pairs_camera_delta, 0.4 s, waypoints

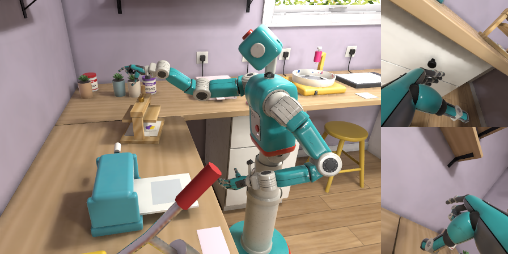R -277 -212 1138, -74 61 28, -66 -74 -16, 47, tips 10 -8 80, 10 70 80, 4 28 49, -7 27 43, -15 26 39. L 145 187 1030, -38 -24 89, 83 -52 22, 63, tips 10 8 81, 14 -69 82, 3 -70 83, -8 -70 80, -19 -69 68. Camera 1360, 0 -89 -45

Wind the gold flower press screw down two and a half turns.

R: position x=+1 y=+13 z=+9 rotation rx=+0.4 ry=-0.5 rz=+0.2 grip=-1 thumb thumb_x=+0 thumb_y=+0 thumb_z=+0 index index_x=+0 index_y=-1 index_z=+0 middle middle_x=+0 middle_y=+0 middle_z=+0 ring ring_x=+0 ring_y=+0 ring_z=+0 little little_x=+0 little_y=+0 little_z=+0 | L: rotation rx=+0.0 ry=+0.0 rz=+0.1
